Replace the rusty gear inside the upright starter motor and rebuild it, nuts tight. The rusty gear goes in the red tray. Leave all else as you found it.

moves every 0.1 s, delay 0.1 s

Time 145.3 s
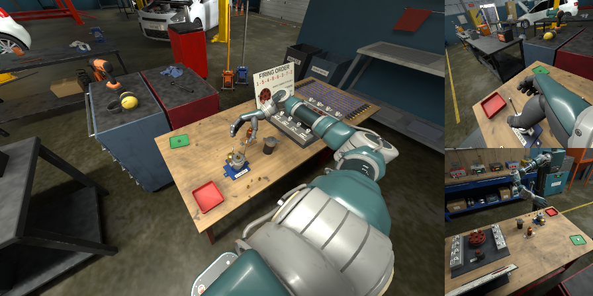C550 R521617356469570435410500543065t515507624i521587625m504587625r487586622l472589609e594578305 E462550

hold
R500500498
R500501498
hold
hold
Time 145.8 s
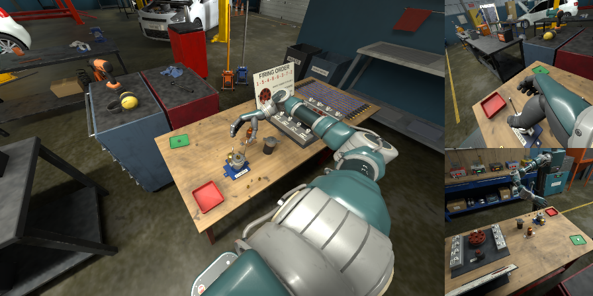C550 R521617356469570435410500543065t515507624i521587625m504587625r487586622l472589609e594579305 E462550

hold
hold
Rl501499501
Rt500499500i500501500m500498499
Rt500494501i498507501m500484493r500491499l501497501
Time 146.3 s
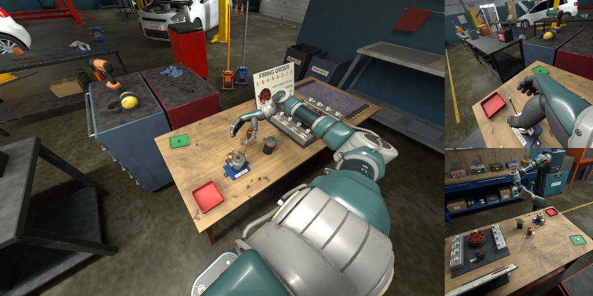C550 R521617356469570435410500543065t515507624i521587625m504587625r487586622l473589609e594579305 E462550

Rt500487501i496514500m501466478r501471487l503476499
Rt500484499i495516498m501462463r502457464l506453481
Rt500487498i496511497m501474461r503465451l506455458
Rm501490475r501483459l502476455
Rm501497489r501497479l501497469
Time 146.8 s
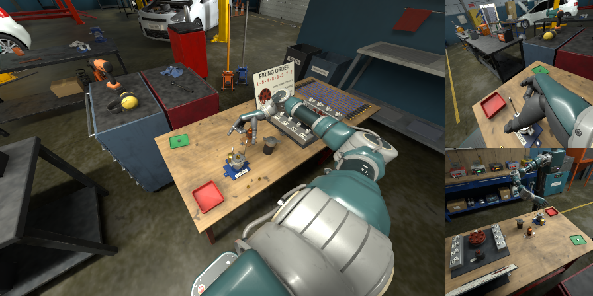C550 R521617356469570435410500543070t515489623i516605624m505544584r490541579l478537581e594579305 E462550

Rm501499494l500501490
Rm500500495r500500498l501500498
Rr500500499l500500498
Rl500501497
Rl500501498
hold
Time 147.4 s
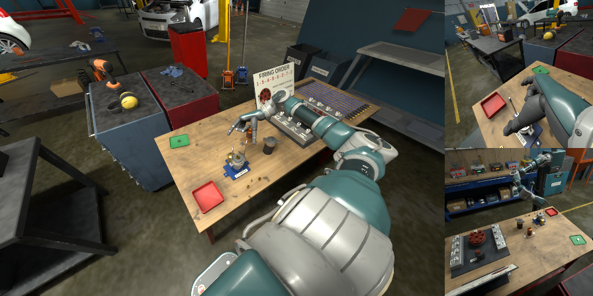C550 R521617356469570435410500543072t515487623i515606623m506544574r490540566l479539560e594579305 E462550

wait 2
R499513497500499500500t500505501i500488502
R498527496t500511502
R499541496t500509501
R500545498t500506500i500495500
R500547498t500504500
R500544499t500501500
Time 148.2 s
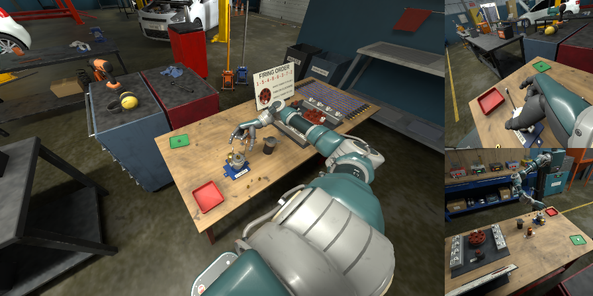C550 R520631356470569435409500542056t515498624i515593625m506544574r490540566l479539560e590587305 E462550

R500536499t500512501i500489501m500500499r500500499l500500499
R500527499t500502500i500501500m501500500r500501500l501500500
R499518498i500502500m500500501r500500501e493507502
R499512498m500500501r500500501
R500510498
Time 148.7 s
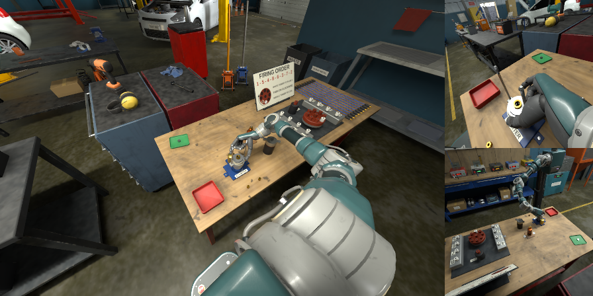C550 R520648356470569435409500542048t515503625i515590626m506544574r490541566l479539560e585596304 E462550

R500510498
R500510498
R500509499
R500506499
hold
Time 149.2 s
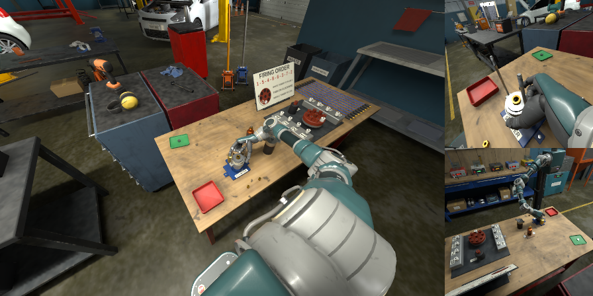C550 R520653356470569435409500542051t515502624i515591625m506544575r490540566l479539560e583598305 E462550

hold
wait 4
R501499499
hold
hold
hold
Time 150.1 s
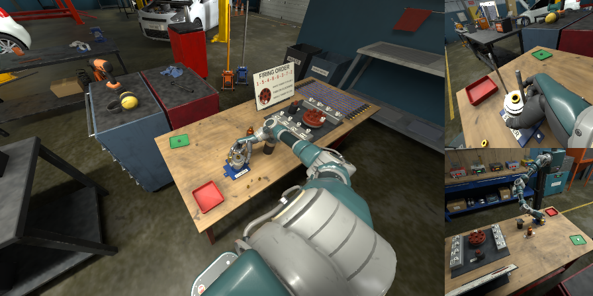C550 R520654356470569435409500542051t515502624i515591625m506544575r490540566l479539560e582598305 E462550

Rt500502500i500498500
Rt500508500i500492500
Rt500512500i500488500
Rt500511500i500488500
Rt500510500i500495500
Rt500502500m500500499r500500499
Rt501508499i501491499m500500497r500500497l500500498
Rt501514498i501483498l500500497
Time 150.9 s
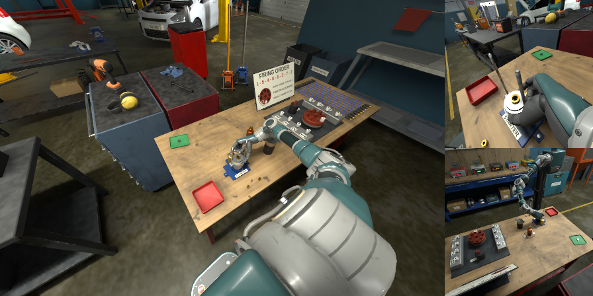C550 R520654356470569435409500542036t515512625i515582626m506544575r490540566l479539560e582598305 E462550

R499498498t501515498m500500497r500500497
R499496498t501518498i502481497m500500497r500500497l501500497
R500494498t501519498m500500497r500500497
R500492498m500500497r500500497l501501498
R500490498m500500497r500500497l500500498
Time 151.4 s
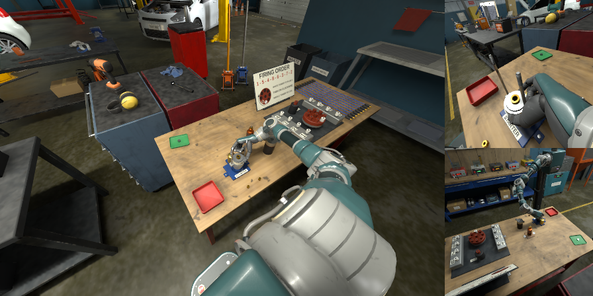C550 R520653356470569435409500542035t515512624i515580625m506544570r490540562l479539556e583598305 E462550

R499487498
R499485499m500500497r500501497l500500498
R499479498
R499471498m500500497
R499462498m500501498r499501499l500501499
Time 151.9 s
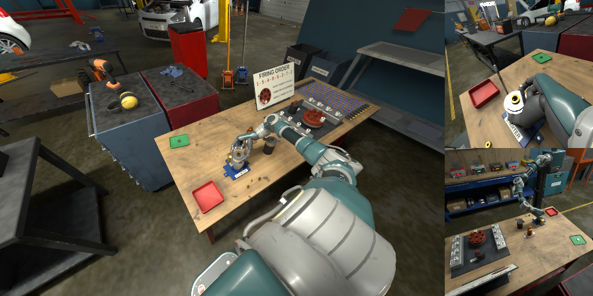C550 R520647356470570435409500542035t515512624i515580625m506544565r490541558l479539553e585595304 E462550

R499455498e512476504
R499452498500499500500
R499452498t502519498m500501499r500501499l500501499
R499457498
R499463498
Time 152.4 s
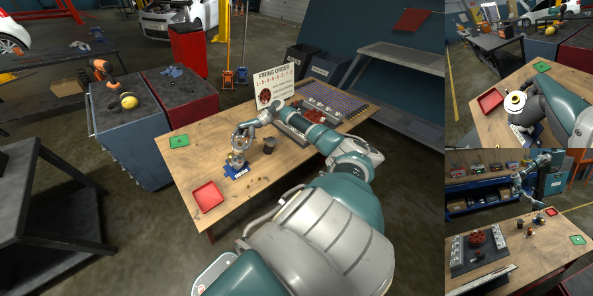C550 R520626356470570435409500542036t515512624i515580625m506545563r490542557l478541552e591584305 E462550

R499478497
hold
R500499498
hold
hold
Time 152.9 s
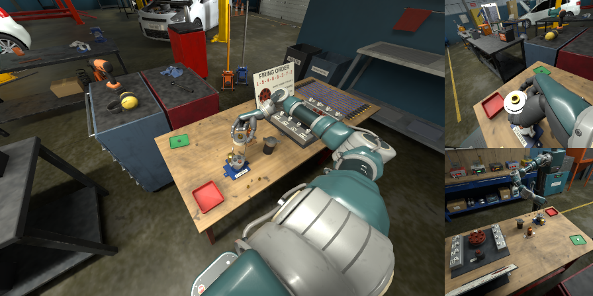C550 R520616356470570435409500542036t515512625i515580625m506546563r490542556l478541551e593579306 E462550

R510493496500505500500e508501490
R521488493500510500500e516505477
R536494491500516500500
R546506490500520501500
R551521490500522501500
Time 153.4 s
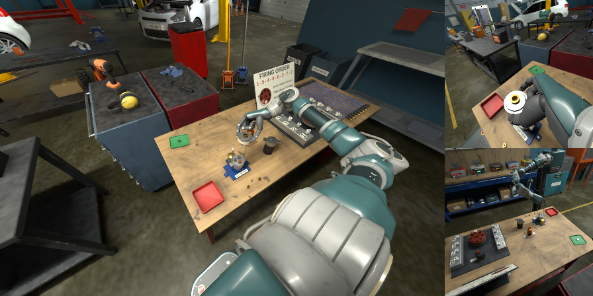C550 R527614355462570439415500553036t515512625i515580625m506546563r490542556l478541551e598582297 E462550

R548531491500523500500e510527449
R541541492500523500500e506523453
R534547493500523500500e501523456
R527552493500524500500e496525459
R522554494500524500500e492525462
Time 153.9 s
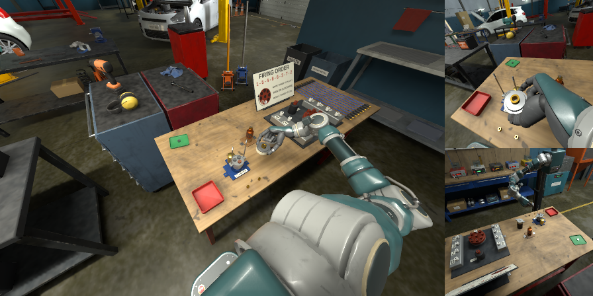C550 R549631352441569459443500582036t515512625i515580625m506546563r490542556l478541551e602596272 E462550

R517556495500524500500
R513558495500524499500
R508555496500522499500
R505551496500520499500
R502541498501514500500
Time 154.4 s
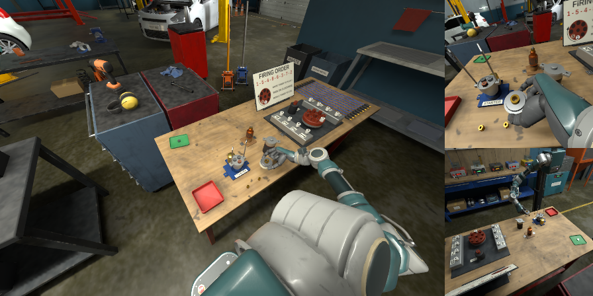C550 R556659350429569485480501598036t515512625i515580625m506546563r490542556l478541551e596609255 E462550

R500532498500508500500
R500520500
R500513500
R499507500
R499506499
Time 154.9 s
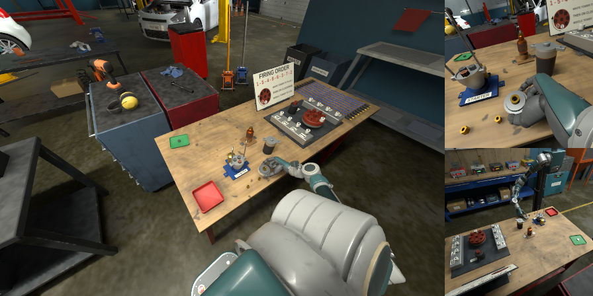C550 R556673350428569495493501600036t515512625i515580625m506546563r490542556l478541551e589616252 E462550

R499504499501500499500
hold
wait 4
R499500500
hold
hold
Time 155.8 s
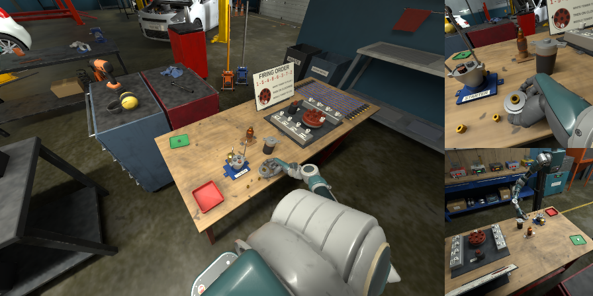C550 R556676351428569495493500600036t516512625i515580625m506546563r490542556l478541551e588617252 E462550

Rt502516498i501485498r500501500
Rt501507500i500494500
Rt500499500i500501500r500499500
Rr500499500
Rt499498500i500502500
Ri500502500
Rt499496500i500504500m500500501
Rt500492500i500509500m500499505r500498503l501498502
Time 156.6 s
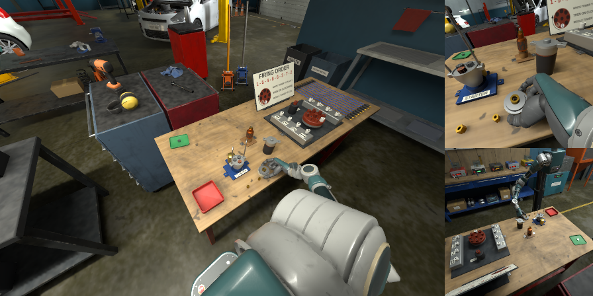C550 R556676351428569495493500600040t515509625i515583625m506546563r490542556l478541551e588617252 E462550

Rm500499506r500499506l501498505
Rm500500506r500499505l500499504
R499499500t500499500m500500506r500500503l500500503
R498492500m500499505r500500502l500500502e506494502
R498482500m500499504r500500502e510490499
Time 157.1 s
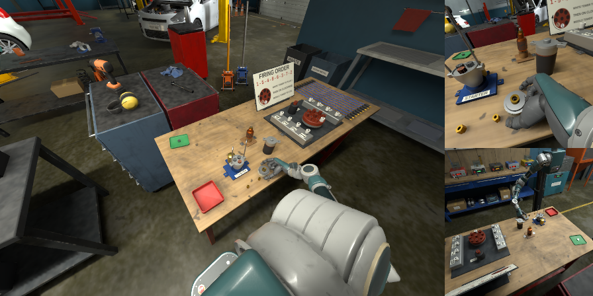C550 R556675351428569495493500600051t515502625i515592625m506545571r490540562l478539556e588617252 E462550

R498475499r500500502l500500502
R498475499r500500502
R499482499r500500502l501500502
Rr500500502
hold
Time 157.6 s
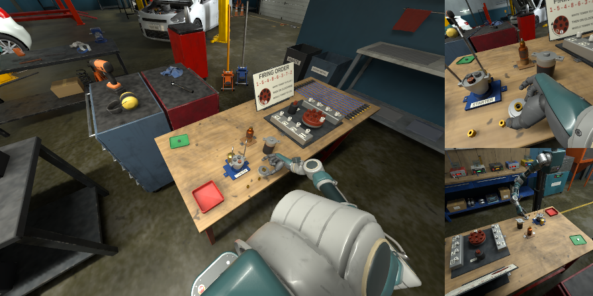C550 R556666351428570495493500600051t515502625i515592625m506544574r490540565l479539558e593612250 E462550

Rl500500501
hold
R497496499499503499500t500503500i500496500
R493486496499512496500t500509500i500490500
R489478493499519493500t500510500i500488500
R483477490500521493500t500510500i500488500e513480477
